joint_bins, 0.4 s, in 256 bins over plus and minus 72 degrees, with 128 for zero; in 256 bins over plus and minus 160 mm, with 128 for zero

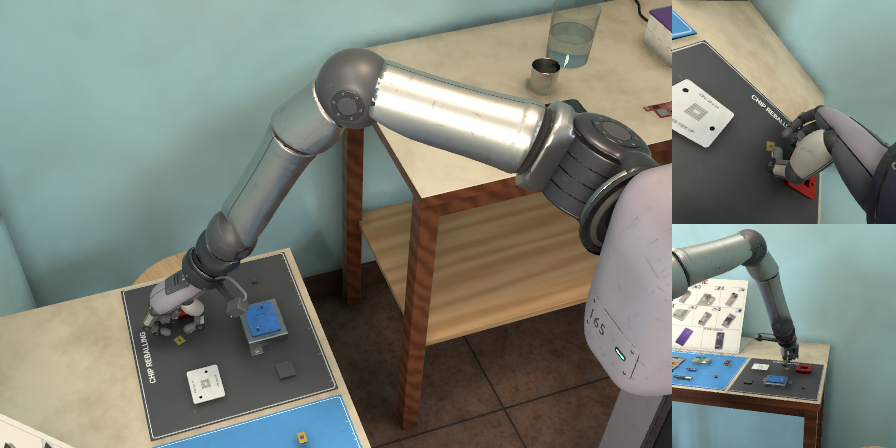R joints 111 33 -5 80 -50 9 28, 547 -380 17, -1 0 -100, 98 -18 -1, 9, tips 14 24 91, 14 55 92, 5 37 62, -8 34 56. Torso joints 789. Base. Camera 577 440 1009, -23 -68 -70, -95 32 -1

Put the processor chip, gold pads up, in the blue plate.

101 167 200 118 114 92 70 28 128 128 128 128 128 128 128 128 128 128 128 128 129 128 128 128
